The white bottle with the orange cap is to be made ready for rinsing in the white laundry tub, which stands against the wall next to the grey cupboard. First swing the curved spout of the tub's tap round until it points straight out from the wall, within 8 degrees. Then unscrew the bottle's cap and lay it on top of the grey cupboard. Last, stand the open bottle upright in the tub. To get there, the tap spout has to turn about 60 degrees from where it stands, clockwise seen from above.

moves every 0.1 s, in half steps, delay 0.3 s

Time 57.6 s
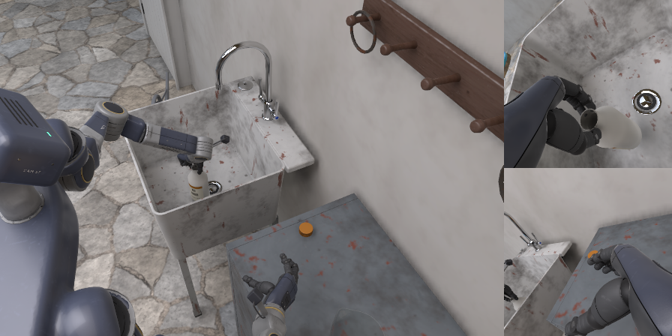C548 R504745382457545578587496550094t515493624i521601625m504601625r487602622l472601604e486698258 L441800514499600500558500418026t516472624i524431625m505431626r490457556l478458550e393703475

L499538497
L499526497
L498518499
L500512500
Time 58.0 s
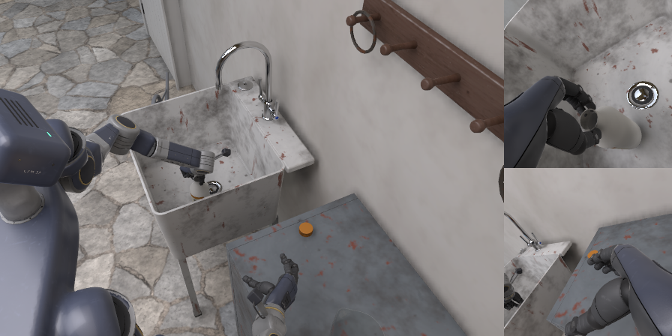C548 R504745382457545578587496550094t515493624i521601625m504601625r487602622l472601604e486698258 L441814514500600500558500418026t516472624i524431625m505431626r490457556l478458550e400712470

L501506498
L501506496
hold
hold
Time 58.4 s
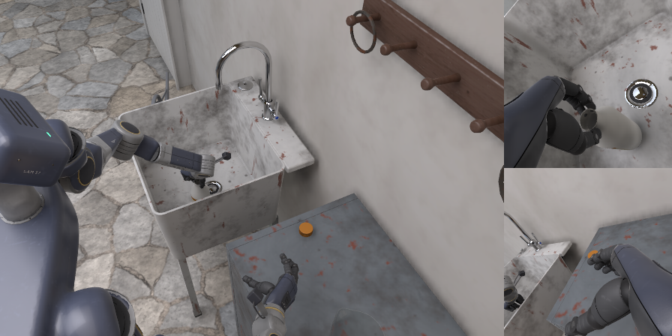C548 R504745382457545578587496550094t515493624i521601625m504601625r487602622l472601604e486698258 L441817514500600500558501418026t516472624i524431625m505431626r490457556l478458550e402715468

hold
hold
R500500500 Lt500484496
hold
R499500502
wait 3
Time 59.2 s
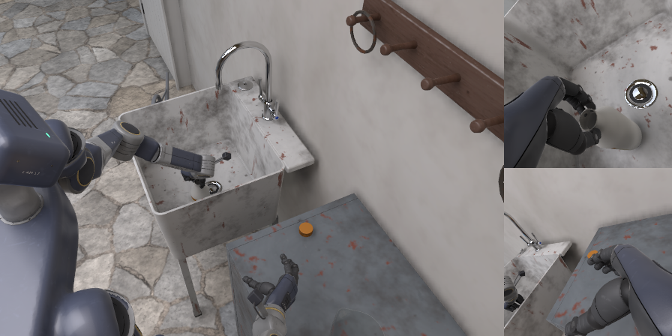C548 R504745382457545578587496550094t515493624i521601625m504601625r487602622l472601604e486698258 L441818514500600501558501418026t515472624i524431625m505431626r490457556l478458550e403715468

Lt501492498i500504499m500504499
Lt501500500i500501500m500501500
Lt500502500i500499500m500499500
Lt500503500i500497500m500497500
Lt500503500i500496500m500496500
Lt500508500i500492500m500492500r500501502l500501501
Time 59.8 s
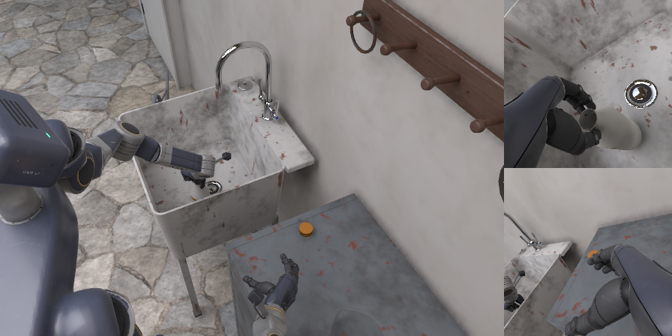C548 R504745382457545578587496550094t515493624i521601625m504601625r487602622l472601604e487698258 L441818514500600500558501418028t515474624i524430625m505430626r490457556l478458550e403715468

Lt500514500i500488500m501488500r500502504l501502505
Li500491500m501491500r500501503l500501504
Lr500501506l501502504
Ll501501504
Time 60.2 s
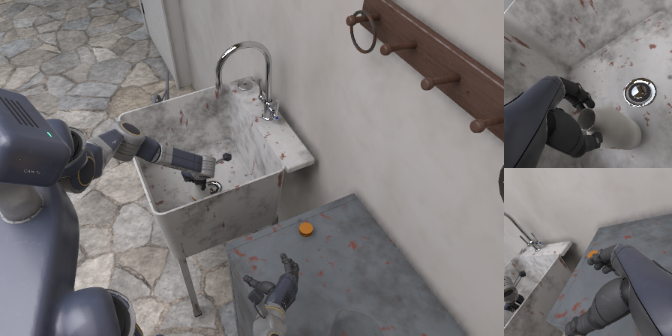C548 R504745382457545578587496550094t515493624i521601625m504601625r487602622l472601604e486698258 L441819514500600500558500418041t515480624i524423626m505423626r490458557l478459551e403716467

Lr500501505l501501504
Lr500500502
L498494499r500500502
L498490499r500500501l500500501
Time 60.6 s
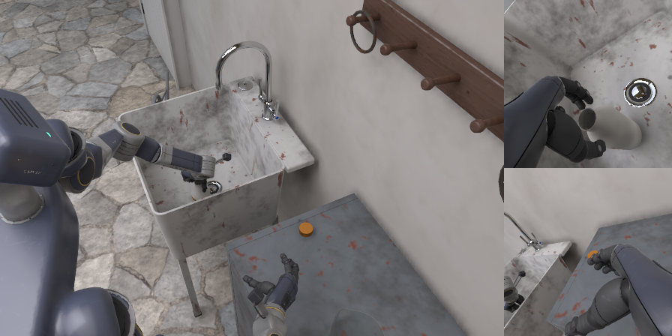C548 R504745382457545578587496550094t515493624i521601625m504601625r487602622l472601604e486698258 L441818514500600500558500418058t515489624i524417626m506417626r490460564l479461558e403716467

L499482497
L499470497
L496454499e480470519
L498438499e476462522
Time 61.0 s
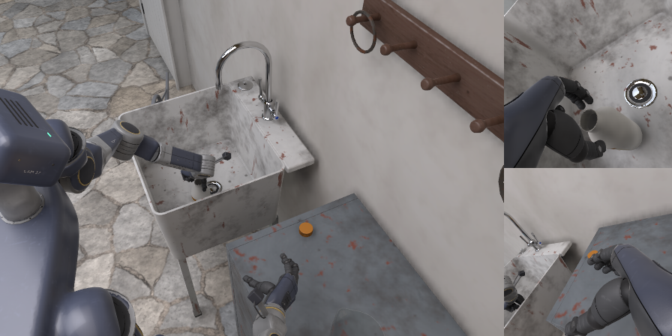C548 R504745382457545578587496550094t515493624i521601625m504601625r487602622l472601604e486698258 L441817514500600500558500418058t515490624i524417626m506417626r490460566l479461559e402715468

L499424497e472458523
L499416497e470450524
L498408499e470446522
R499498497 L498404499e471446518
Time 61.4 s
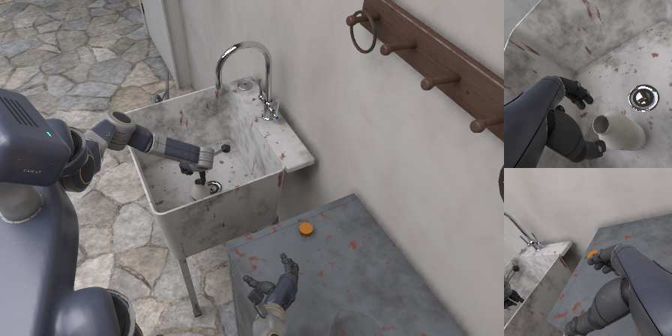C548 R504745382457545578587496550094t515493624i521601625m504601625r487602622l472601604e486698258 L441806514500600500558500418058t515490624i524417626m506417626r490460566l479461560e397709472

L501404498e474446515
L501408498e479450512
L498420499e482456509
L498436499e486462506
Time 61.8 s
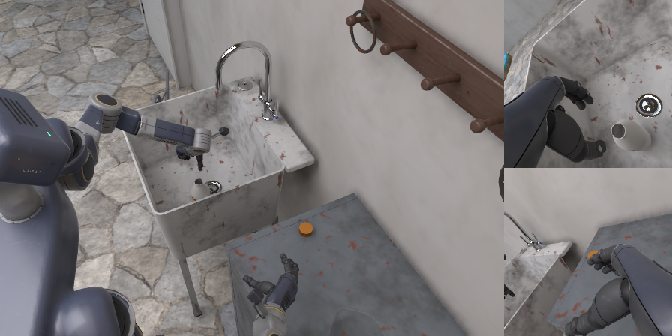C548 R504745382457545578587496550094t515493624i521601625m504601625r487602622l472601604e486698258 L441785514500600501558500418058t515490624i524417626m506417626r490460566l479461560e390697477

L498454499
L501472498
L501486498
L498494499
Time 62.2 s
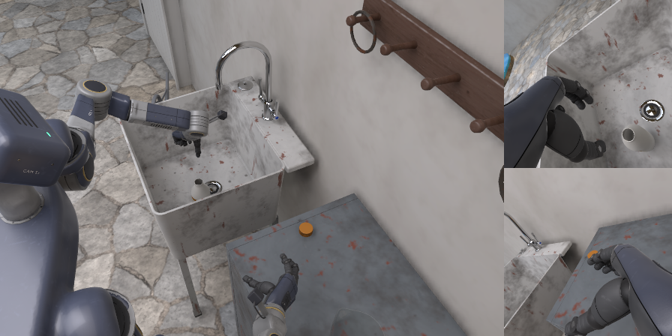C548 R504745382457545578587496550094t515493624i521601625m504601625r487602622l472601604e486698258 L441768514500600500558500418058t515490624i524417626m506417626r490460566l479461560e385686479

hold
hold
L499498497
hold
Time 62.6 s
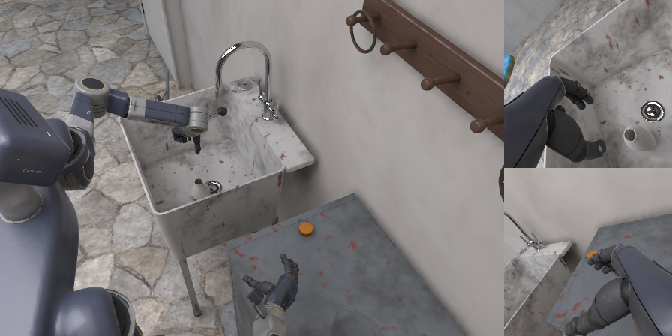C548 R504745382457545578587496550094t515493624i521601625m504601625r487602622l472601604e486698258 L441766514500600500558500418058t515490624i524417626m506417626r490460566l479461560e385685479

hold
L501498498
L501498496
hold
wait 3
